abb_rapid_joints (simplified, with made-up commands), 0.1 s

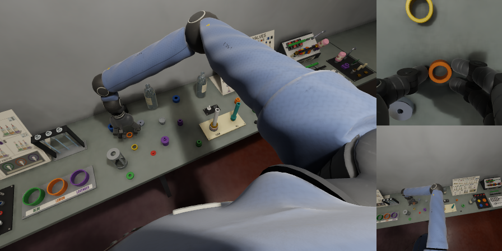R joints 79 7 -114 83 -64 -8 89, 718 99 22, 0 0 -100, 22 98 0, 31, tips 0 -27 176, 15 26 178, -15 26 178. Torso joints 907. Base. Head -21 57. Camera 125 -28 889, 51 -19 -84, -36 -93 0
MoveAbsJ [79.4,7.1,-113.8,82.8,-63.6,-7.8,88.6], v10, fine, tool0;
g_MoveTo 31.2;
Set_thumb [0.0,-27.4,176.4];
Set_index [15.2,26.1,177.7];
Set_middle [-15.2,26.4,177.8];
Set_torso [907.2];
Set_base [0.0,0.0,0.0];
Set_head [-20.8,56.7];

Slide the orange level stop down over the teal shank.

MoveAbsJ [79.4,7.2,-113.8,82.9,-63.6,-7.9,88.6], v10, fine, tool0;
g_MoveTo 23.5;
Set_thumb [0.0,-23.8,176.4];
Set_index [15.2,22.1,177.7];
Set_middle [-15.2,22.3,177.8];
Set_head [-20.6,56.7];
